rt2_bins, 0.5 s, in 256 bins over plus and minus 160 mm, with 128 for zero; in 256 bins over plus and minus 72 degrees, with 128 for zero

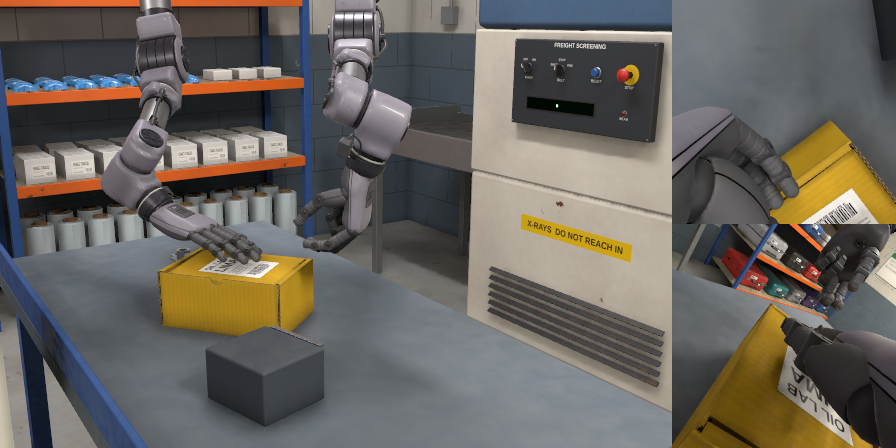R 475 -14 72, 8 24 -97, 30 92 25, 29, tips 55 104 75, 30 142 98, 5 153 102, -20 144 98, -44 122 85. L 537 164 168, -24 -86 -46, -12 -44 89, 22, tips 15 -29 124, 22 -65 125, 5 -66 126, -11 -40 66, -27 -38 60. Base. Camera 1759 307 505, -96 -7 -26, -8 100 -1

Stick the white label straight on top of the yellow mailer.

0 113 71 163 128 128 128 179 128 128 128 128 130 125 128 131 126 128 128 128 128 128 128 128 128 128 128 128 128 196 128 128 128 128 128 128 128 128 128 128 128 128 128 128 128 128 128 128
